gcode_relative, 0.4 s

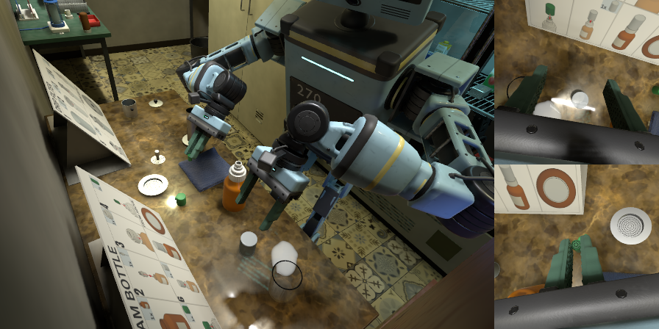R 494 -138 998, 67 6 -74, 9 -100 0, 11. L 549 152 1072, 46 -5 -89, -10 -99 0, 68. Base. Camera 840 368 1524, -56 -48 -67, -72 69 11

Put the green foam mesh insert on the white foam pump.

T1 G91 G1 X-55.5 Y26.8 Z38.7 A0.1 B-0.1 C2.5 S8.7
